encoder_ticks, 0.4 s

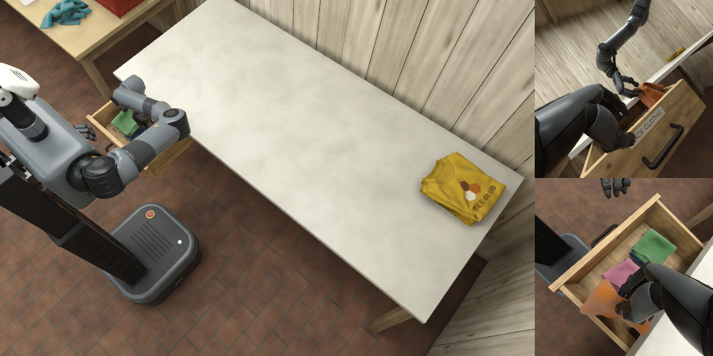R joints 76 11 -91 90 80 -75 -3, 377 111 830, -1 -62 -79, -18 77 -61, 6, tips 17 36 123, 25 60 124, 6 58 124, -13 54 121. L joints -19 92 -85 127 62 73 -37, 171 279 811, 59 -30 -75, -66 35 -67, 32, tips 17 -22 123, 26 -70 125, 6 -71 125, -15 -71 121. Torso joints 683. Base. Camera 57 -928 2230, 30 32 -90, 67 -75 -4
2908,2170,1014,3076,2963,1199,2019,6,17,36,123,25,60,124,6,58,124,-13,54,121,1828,3099,1083,3490,2754,2875,1629,32,17,-22,123,26,-70,125,6,-71,125,-15,-71,121,683,0,0,2048

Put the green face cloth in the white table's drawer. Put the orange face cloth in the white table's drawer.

2878,2116,1001,3003,2934,1248,2001,0,19,53,117,24,50,121,6,55,122,-13,55,121,1828,3099,1083,3491,2754,2874,1628,32,17,-22,123,26,-70,125,6,-71,125,-15,-71,121,683,0,0,2048
